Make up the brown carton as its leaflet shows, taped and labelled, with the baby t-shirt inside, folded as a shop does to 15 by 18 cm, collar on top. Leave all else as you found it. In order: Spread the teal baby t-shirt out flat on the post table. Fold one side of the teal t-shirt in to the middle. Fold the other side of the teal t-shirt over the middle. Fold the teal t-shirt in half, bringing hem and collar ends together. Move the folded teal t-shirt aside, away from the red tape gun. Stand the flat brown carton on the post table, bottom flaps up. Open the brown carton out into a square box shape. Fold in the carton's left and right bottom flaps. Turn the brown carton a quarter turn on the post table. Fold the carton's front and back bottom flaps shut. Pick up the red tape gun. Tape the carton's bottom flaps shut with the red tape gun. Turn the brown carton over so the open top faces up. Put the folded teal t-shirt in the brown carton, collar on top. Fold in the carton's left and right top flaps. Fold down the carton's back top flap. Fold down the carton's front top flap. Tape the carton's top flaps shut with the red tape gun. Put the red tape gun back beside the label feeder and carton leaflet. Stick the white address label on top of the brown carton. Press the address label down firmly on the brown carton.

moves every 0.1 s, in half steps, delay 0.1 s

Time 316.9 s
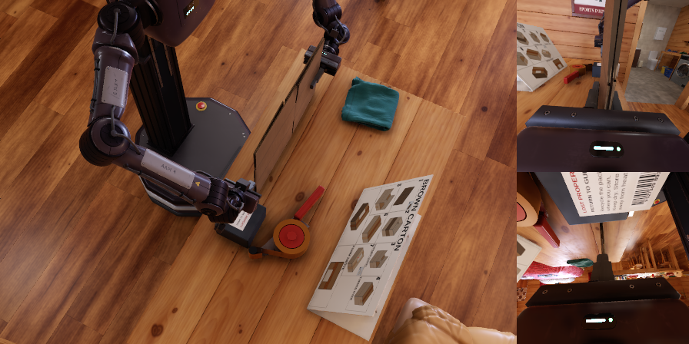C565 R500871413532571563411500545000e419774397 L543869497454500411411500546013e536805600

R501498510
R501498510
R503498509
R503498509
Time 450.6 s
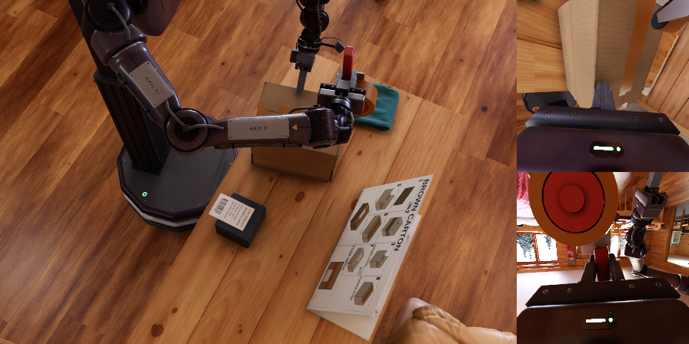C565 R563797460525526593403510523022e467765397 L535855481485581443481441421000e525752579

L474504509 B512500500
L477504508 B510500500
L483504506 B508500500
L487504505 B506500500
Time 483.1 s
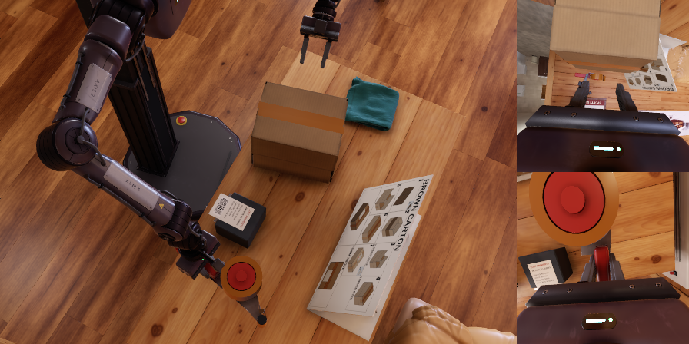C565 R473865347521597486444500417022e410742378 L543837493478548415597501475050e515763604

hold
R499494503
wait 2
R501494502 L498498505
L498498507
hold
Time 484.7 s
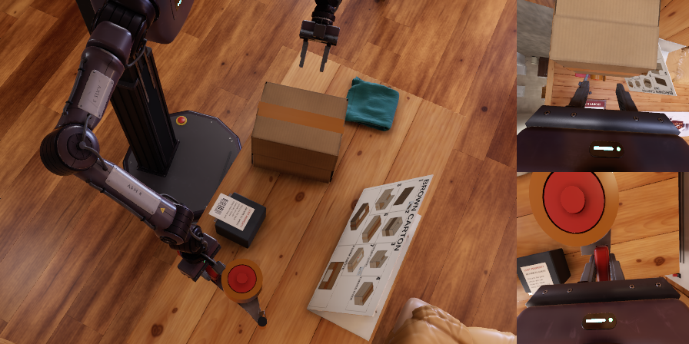C565 R473873347521597486444500417022e410752378 L543846493478548415597501475050e515770604

R501534502497500497500e496548501 L499540503e503540497
R499526503e500534500 L499530503e503532497
R497524503e502532499 L499528503e504532499
R501524504e500536500 L497530503e503532497
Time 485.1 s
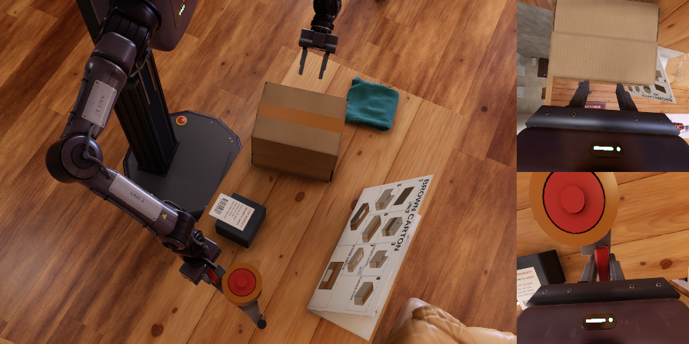C565 R474881347521597485444500417022e409760378 L543854493478548415597501475050e515778604

R499524504e500534500 L499528503e504530499
R499526503e502534499 L499528503e504532499
R499526503e502534499 L499530503e502534499
R499526503e502534499 L499530503e502534499
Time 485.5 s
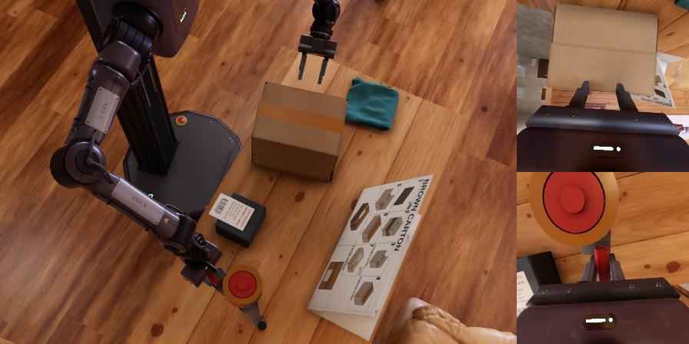C565 R473888347521597485444500417022e409767378 L543861493478548415597501475050e515785604

R501526502e500538500 L499530503e503532497
R501528502e500540500 L497534503e503534497
R499530503e500540500 L497534503e501538497
R499528503e502534499 L499532503e502536499
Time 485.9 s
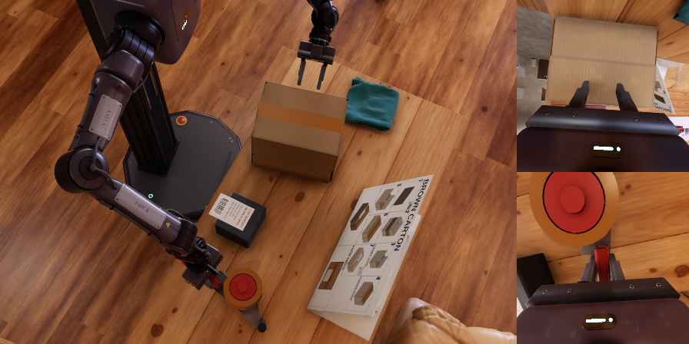C565 R474895347521597485444500417022e409773378 L543868493478548415597501475050e515790604

R499522503e511520496 L499526503e503532501
R499512503e511508496 L499516503e501526502
Re500508500 Le503512501
hold
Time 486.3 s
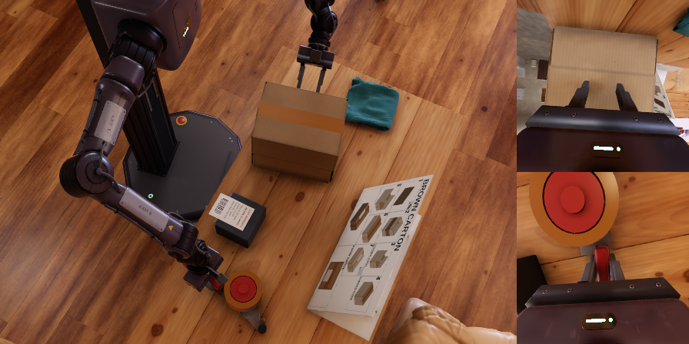C565 R473900347521597486444500417022e410778378 L543873493478548415597501476050e514798605

hold
hold
hold
hold
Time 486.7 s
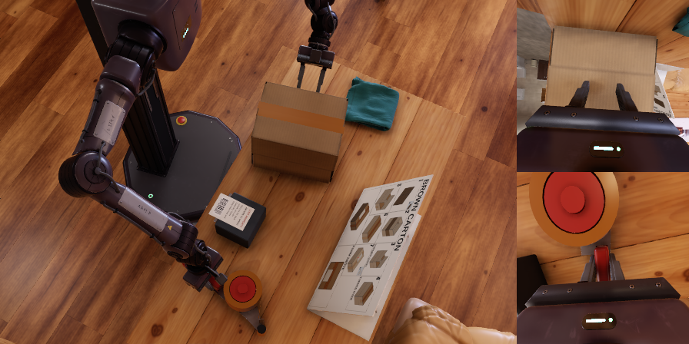C565 R473900347521597485444500417022e410778378 L543872493478548415597501476050e515797604

R501496502
R499500503
R499504503
R499506503
R499504503
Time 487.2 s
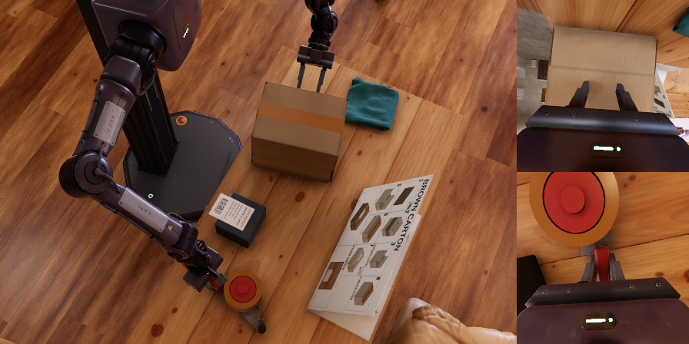C565 R473901347521597486444500417022e409780378 L543872493478548415597501475050e515797604

R499504503
R499506503
R501504502
R501500502499500496500
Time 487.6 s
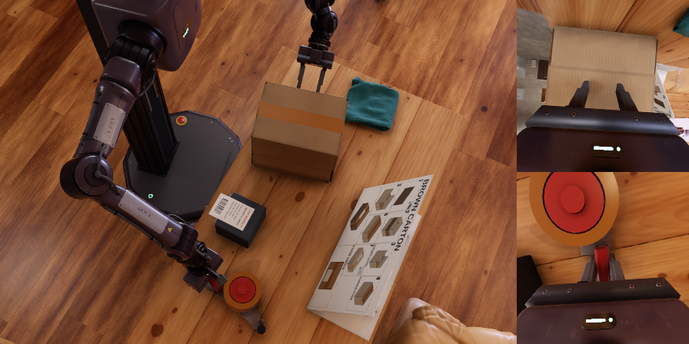C565 R473903348521597485444500417022e409782379 L543872493478548415597501475050e515797604

R499498503
hold
hold
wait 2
R499502503500500500510
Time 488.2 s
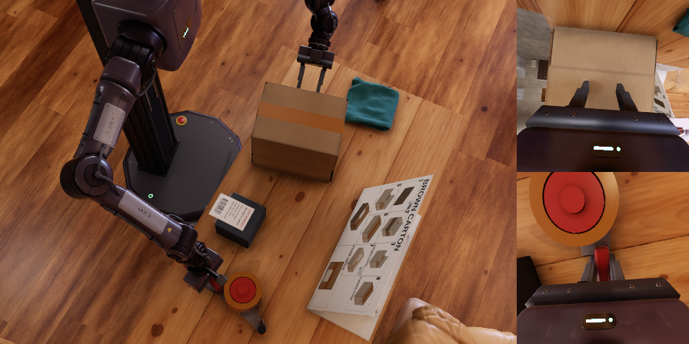C565 R473903347522596485444500417022e409782378 L543872493478548415597501476050e515797604

R499502503500500500503
R499502503500500500515
hold
hold
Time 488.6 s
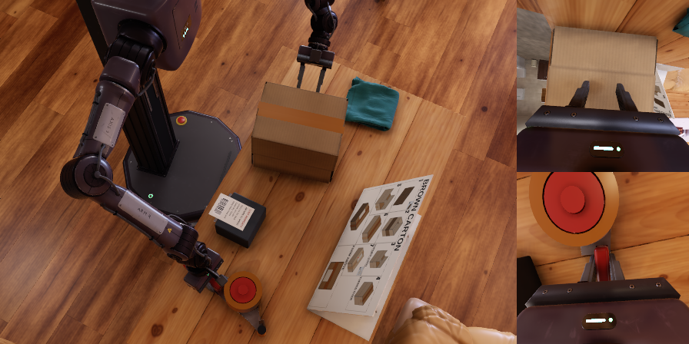C565 R473904347521597486444500417031e409784379 L543872494478548415597501475050e515798604

L499498503
R497496503
hold
R499496503500500500513
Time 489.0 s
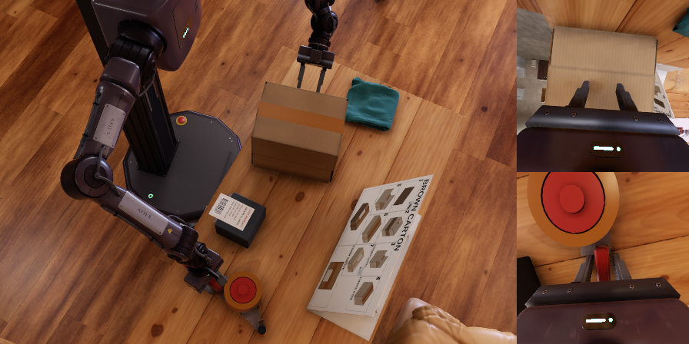C565 R473904347521597485444500417037e409783379 L543872494478548415597501475050e515797604

hold
R498498501
hold
R497494503
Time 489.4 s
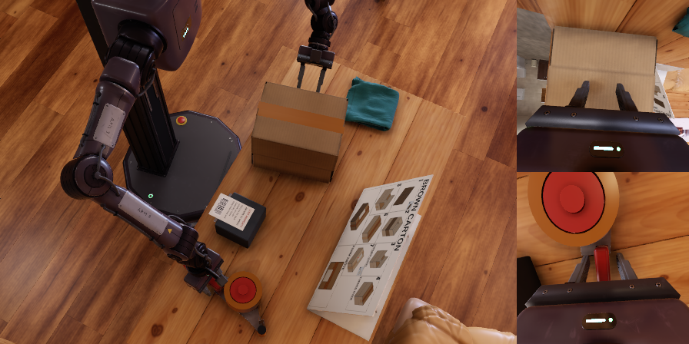C565 R473904347521597486444500417050e409783379 L543872493478548415597501476050e515797604

R499480503
R499462503
R499442503
R497424503
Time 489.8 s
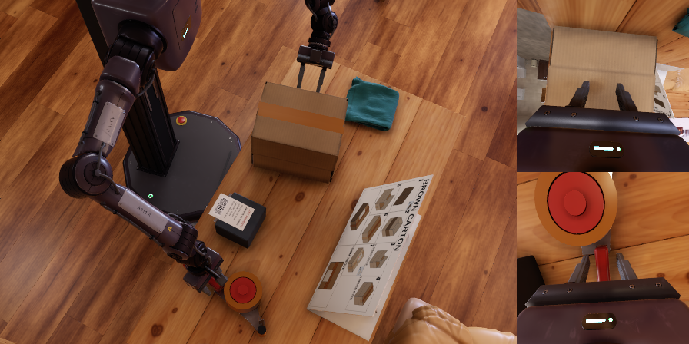C565 R474898347521597486444500417050e411774378 L543872493478548415597501475050e515797604

R498408501
R499400503
R499400503
R497404503
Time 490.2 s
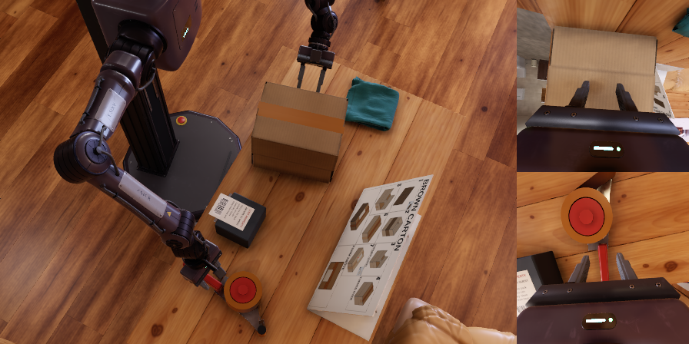C565 R474879347521597485444500417050e413752382 L543872494478548415597501475050e515797604

R496414501
R498428501
R499448503
R499468503
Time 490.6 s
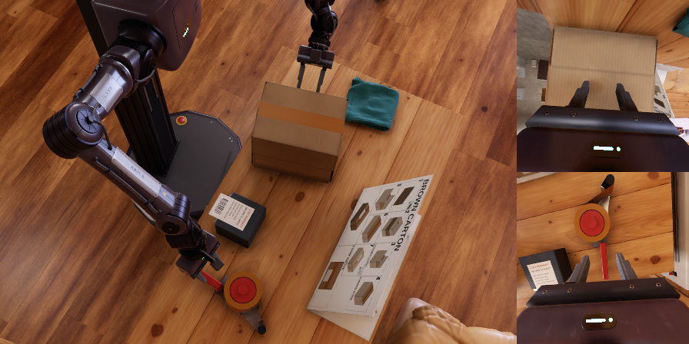C565 R473861347521597485444500417050e412740388 L543872494478548415597501475050e515797604

R498486501
hold
hold
hold
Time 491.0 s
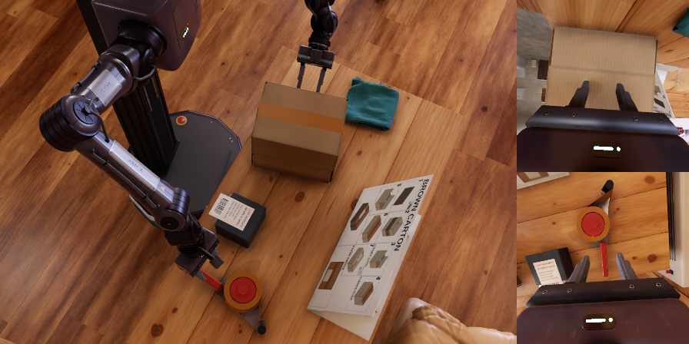C565 R473859347521597486444500417050e411739388 L543872494478548415597501475050e515797604

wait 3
R497498503
hold
hold
R499498503
R499498504502502499500
R500502506503506497500
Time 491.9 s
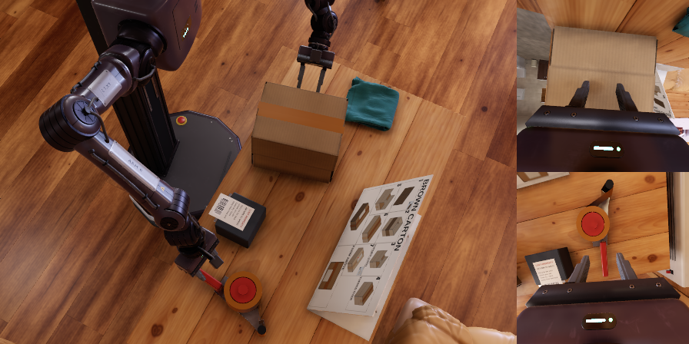C565 R473859347521597486444500417050e411740388 L543872494478548415597501475050e515797604

R500506511509512495500
R500510519515520495500e486524490
R505512526521526493500e476536487
R512516534526530491500e476544485
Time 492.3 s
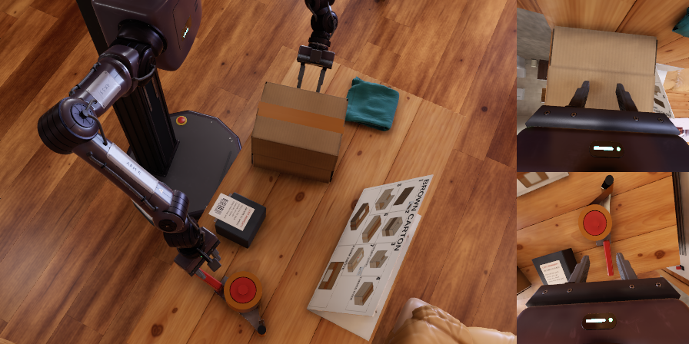C565 R474861350523597492435509425050e408744387 L543872494478548415597501475050e515797604

R519520542533536491500e477554483
R527522554539538491500e481562481
R538520565544540491500e487570481
R550516576547540494500e493574481
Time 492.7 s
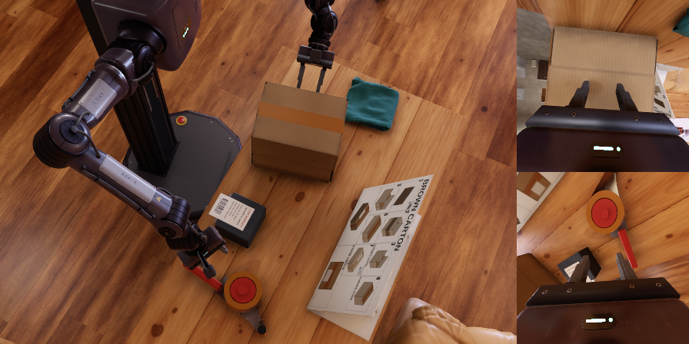C565 R478865358529595507420529447050e404753384 L543872494478548415597501475050e515797604

R562510586552536497500e504580480
R569502595555532500500e517584481
R577490598554528504500e529578481
R579480604554524509500e542570486
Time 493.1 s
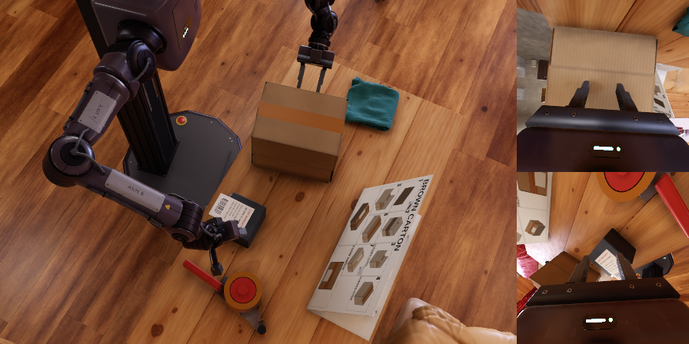C565 R493868379537585537411544490050e406773379 L543872493478548415597501475050e515797604

R579468606553520511500e550564485
R574458603548514515500e557556488
R568450599543508519500e567544492
R562446593539504520500e572536494
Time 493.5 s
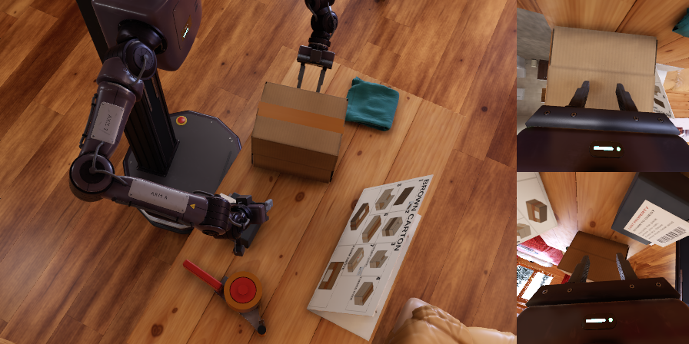C565 R511860401536570562407532517050e417784377 L543872494478548415597501476050e515797604

R553446585533502520500e567524498
R543446574526500521500e562514502
R533448565520498521500e560506502
R525456553517498517500e552504503
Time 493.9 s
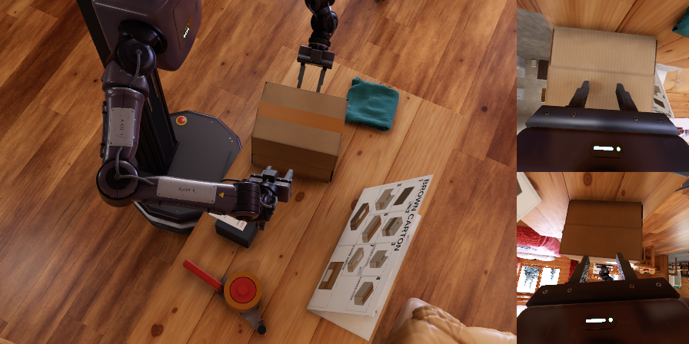C565 R521850417528559576404514524050e427787377 L543872494478548415597501476050e515797604

R518464540511498513500e542502504
R511474530508498510500e533500503
R505482520
R501492508501500502500
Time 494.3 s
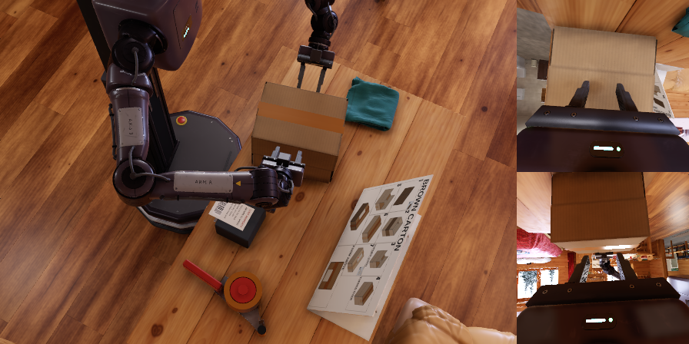C565 R526842427519555582403500523050e436787377 L543872494478548415597501476050e515797605

hold
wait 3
R498498501
hold
R498500501
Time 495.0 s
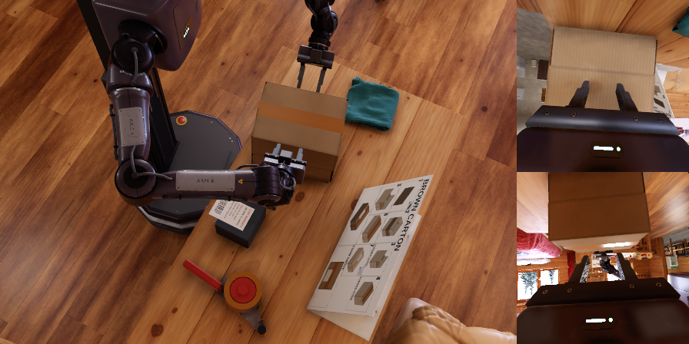C565 R526842427519555581403500523050e436787378 L543872494478548415597501476050e515797605

R498500501
hold
hold
R499504503
R499514504 L497498499502498499500
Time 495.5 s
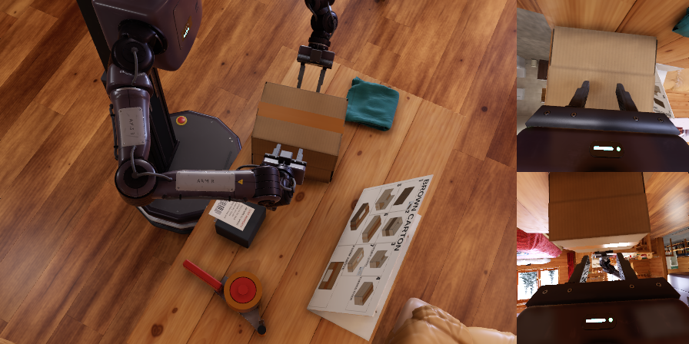C565 R526842427519555581403500523050e436787378 L543872494478548415597501475050e515797605

R499530509 L497498497
R500542511 L496498495504500499500
R503554514 L495498493504500499500
R503560514 L495498493504500499500
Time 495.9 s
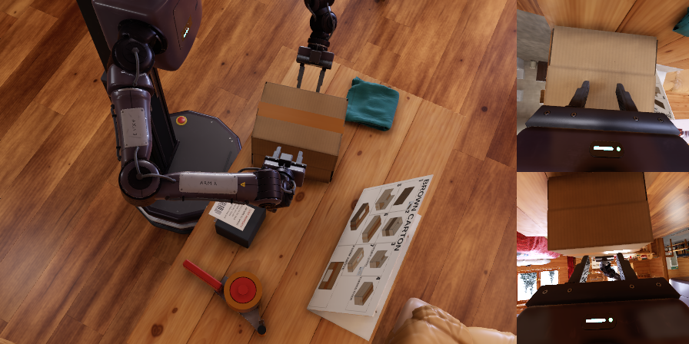C565 R527851429519555582403500523050e438790378 L542872492479550416597501476050e515797604

R503564514 L495498493506498498500
R501564515 L495496491
R501558515 L493496492503500497500
R502550512 L494498494504500499500
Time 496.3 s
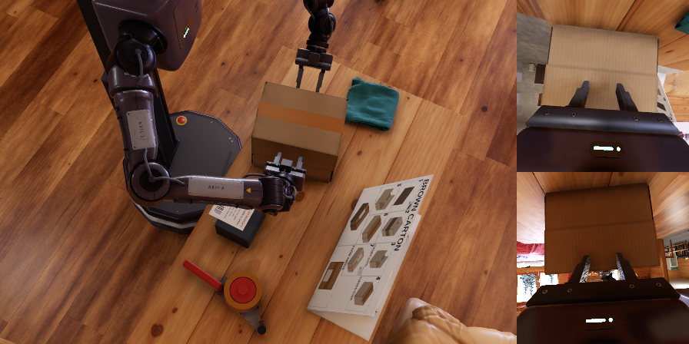C565 R527865431519555582403500523050e442796380 L542872490481553417597500477050e516797603

R501538510 L496498495504500499500
R500526506500500500500 L497498497
R499512504
hold
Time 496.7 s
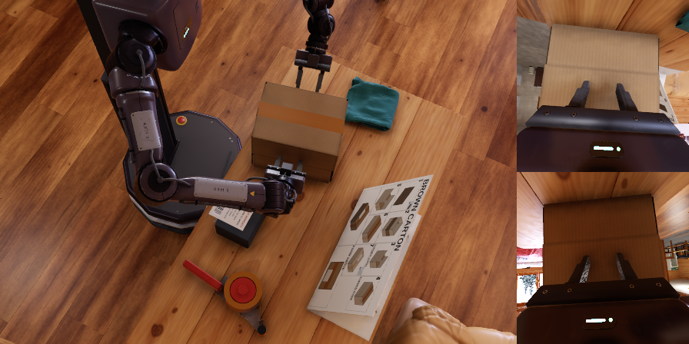C565 R528872433519554582403500523050e444798381 L541872489481555418597500477050e516797603

hold
hold
R499498503 L498498501
R500498506 L497498497
R500498511 L497498492
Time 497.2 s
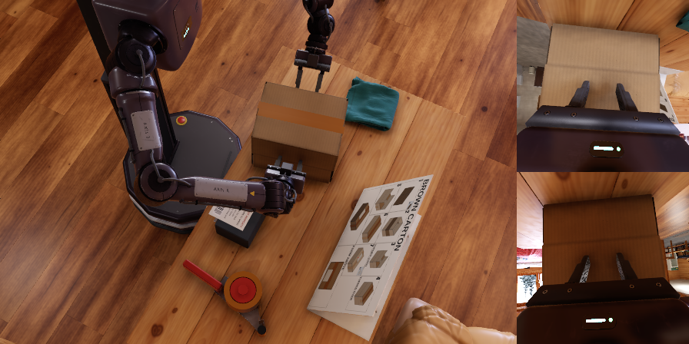C565 R528872433519555582403500523050e444799382 L541872489481554418597500477050e516797603

R500500513 L497500491
R500500513 L495500491
R500498513 L495498491
R499498509 L497498492
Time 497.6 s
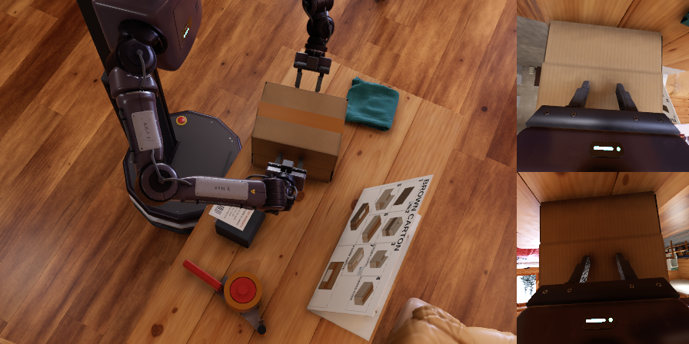C565 R529872436519555582403500523050e445799382 L541872487481554418597500477050e517797601

R500498506
L497498499
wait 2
R498498507 L497498497
R499498509 L496498495
R500498511 L495498493
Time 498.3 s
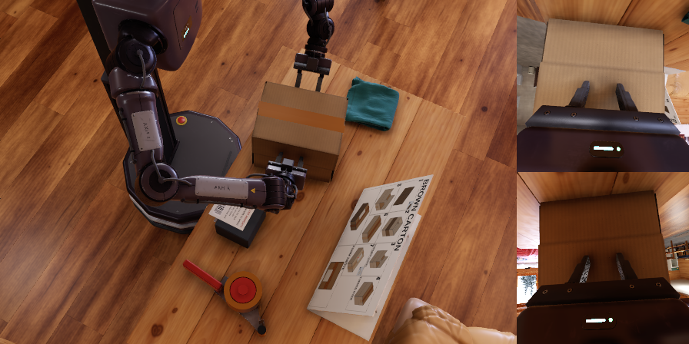C565 R529872436519555581403500523050e445799382 L541872486481555419597500477050e517797601

hold
hold
L493496492
hold
R500498513 L495496491
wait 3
R500494513 L493494492
R500492513 L493490492
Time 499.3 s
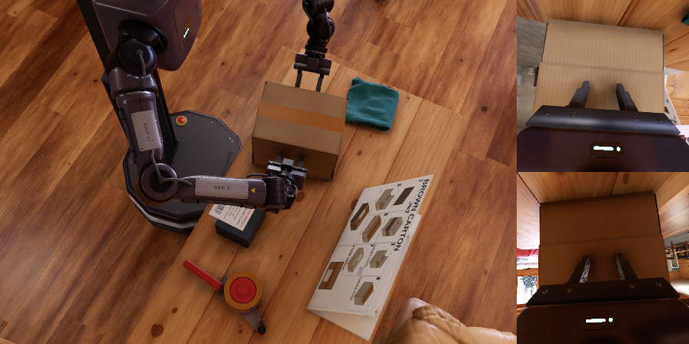C565 R529872436519555581403500523050e445799382 L541872486481555419597500477050e517797601

R500488513 L495486491
R500482513 L495480491
R500474513 L495474491
R500470513 L495468491
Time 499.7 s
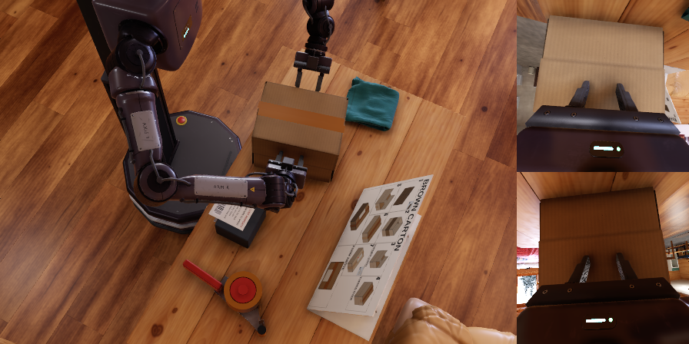C565 R529869436519555581403500523050e444799381 L541869486481555419597500477050e517797602

R500468513 L495466491
R500464513 L495464491
R500462513501500497500 L495462491497500499500
R500462513501500496500 L493462492497500497500
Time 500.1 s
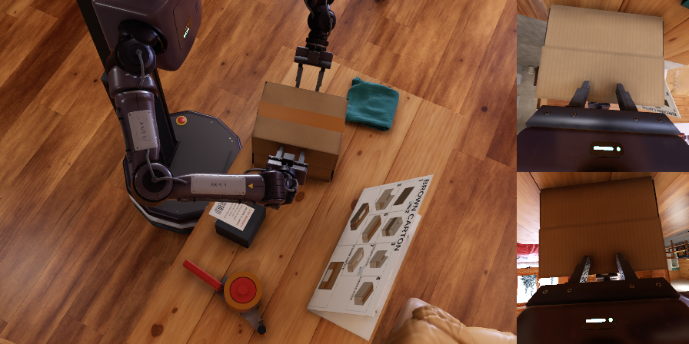C565 R529861436520555581403500523050e442796380 L541862486481555419597500477050e516794604

R498464513500498494500 L493464492496500495500
R498466513500498489500 L495464491497500491500
R500470511499500485500 L495468491495500485500
R500474511498500482500 L495470491492500484500
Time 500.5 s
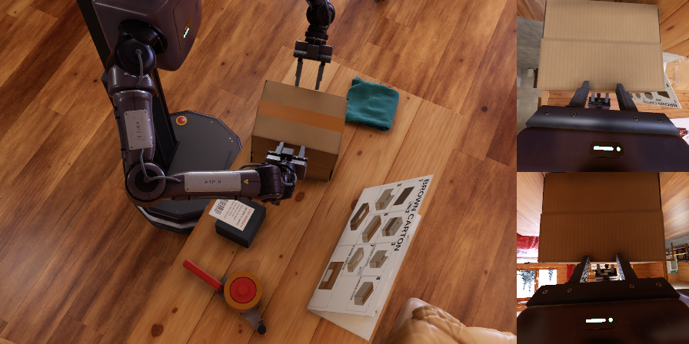C565 R529855436523555581403507522050e438794379 L541855486485555418597492477050e515791607

R500478511499500479500 L495476493492500482500
R500484513499500479500 L497482492491500480500
R500490511499502479500 L495490493491500480500
R502492512501502478500 L495494491491500480500
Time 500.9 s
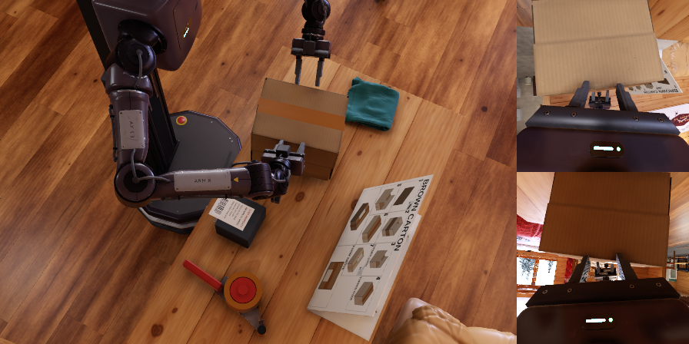C565 R529852436529553580404520522050e434793378 L540852486491553416595480477050e513791609

R502496512501500478500 L495496493490500482500
R500498513499500479500 L495496493490500482500
R498498513501500478500 L495496493489500481500
R498496513502500476500 L495496493488500479500
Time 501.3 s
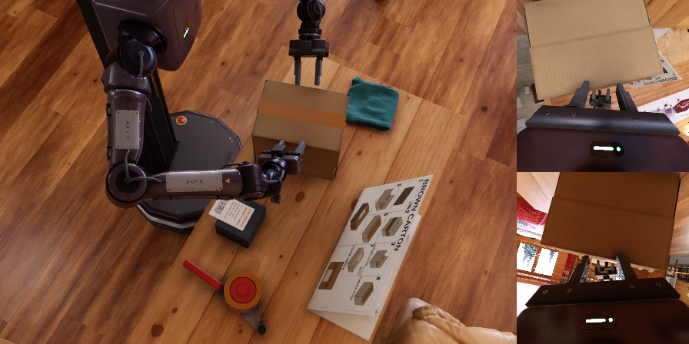C565 R529852436537549579409535521050e429792378 L541852486497549413591465477050e511792611

R498496513502500476500 L495496491486502479500
R499496515502498476500 L495494491486504479500
R499498515502498474500 L495496491486504477500
R499498515502498474500 L495498491486504477500
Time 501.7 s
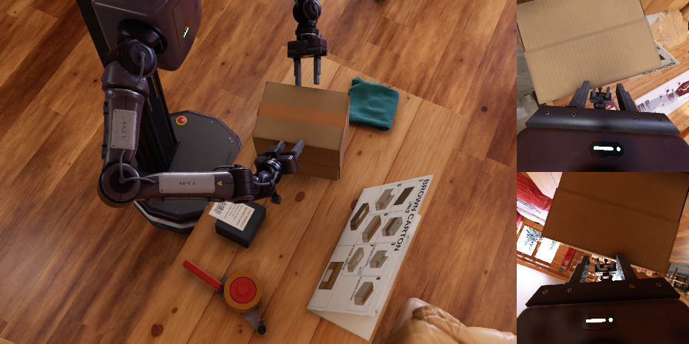C565 R529851437545541579417552520050e424792378 L541852486503541409583448479049e508793613

R498500518503496473500 L494500494484504478500
R498504518503496473500 L494502494484506478500
R495506517503494473500 L494504494486508477500
R493506517501494472500 L494504494485508476500
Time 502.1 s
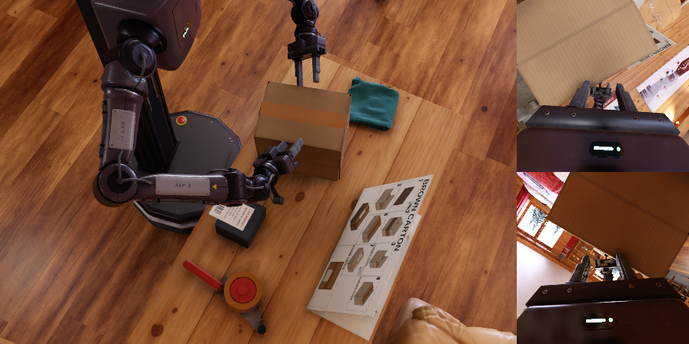C565 R529850437549532581427566518049e423792378 L541851486504532405573434481049e507795614

R493510517501494472500 L494506494485508476500
R491510518501492472500 L492508494485510476500
R497502516502492470500 L495496491483512474500
R499504515500490470500 L497500492484512474500
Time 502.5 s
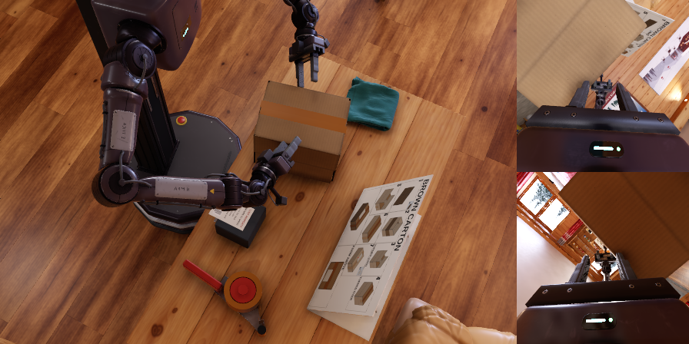C565 R528850438550519584444581515049e423795378 L540851486501520402557419484049e507798613

R501506515500490470500 L499502492484512474500
R501510515500490470500 L502504493484512474500
R501512515498490471500 L502506493484512474500
R503512514496490472500 L504508492486512473500
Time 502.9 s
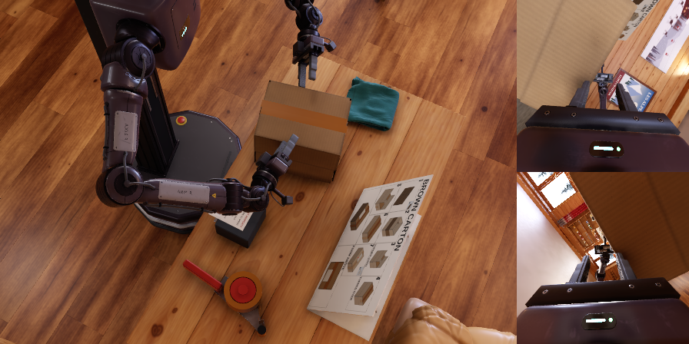C565 R527850439546509589462592511048e426798379 L540850486493509401539408489049e508800610

R503514514496490472500 L506508492486514473500
R503514516496488472500 L504508492486516473500
R503510516494488470500 L502506493488514472500
R499506515494488470500 L498504494489514474500
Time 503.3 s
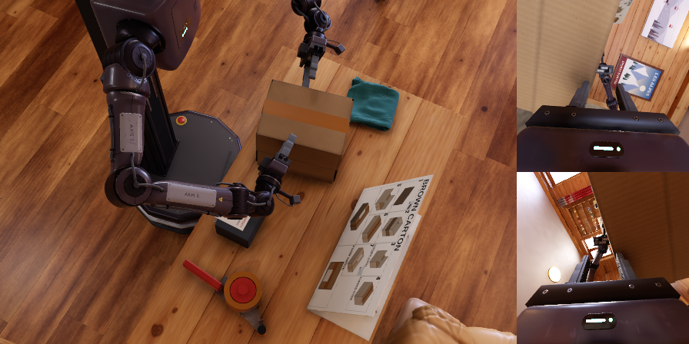C565 R528851439538503592481598505049e430801380 L542851487482502402519402494049e511802606

R495502517495488472500 L494502494491516474500
R497502516493488473500 L495500493490516472500
R499502515495490479500 L498500494493512479500
L496502495495506491500
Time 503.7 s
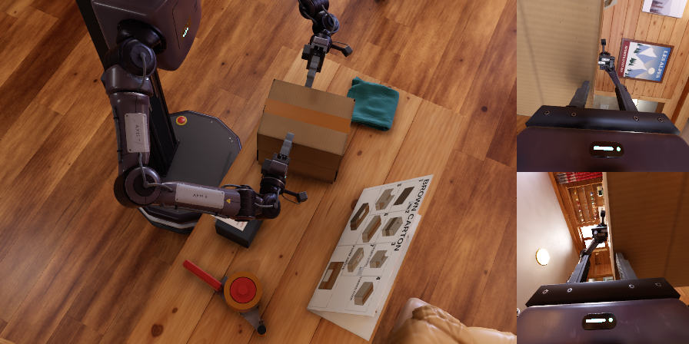C565 R527851440531500595498600500049e434801380 L542851487472501404502400499049e514802603

L495502493497502497500
L494500494
hold
L494500496
R500502506 L495500498
R499502503 L496500501
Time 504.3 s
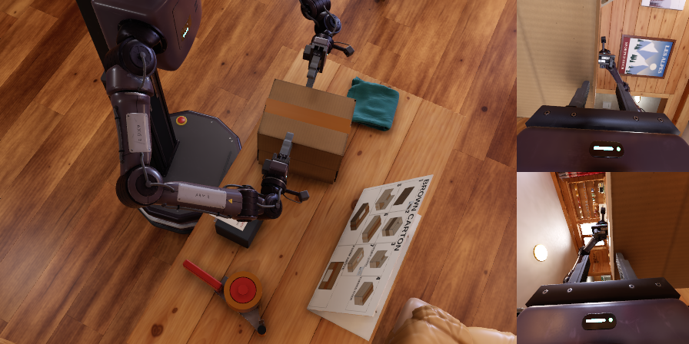C565 R527851440530500595500600500049e435801381 L542851487470500404500400500049e515802602

R499502496 L496500508
R497500491 L498498513
R496498489499498498500 L499496515500498500500
R494498489 L499496515
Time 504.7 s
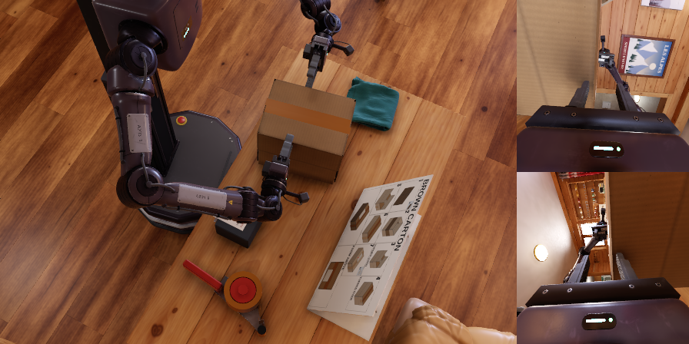C565 R527851438529500596500600500050e435801381 L542851489471500404500400500050e514802603

R497498491 L500498513
R498500494501500502500 L501500508500498500500
R499502498501502504500 L501500504501496504500
R499504498501504508500 L501502502503496509500
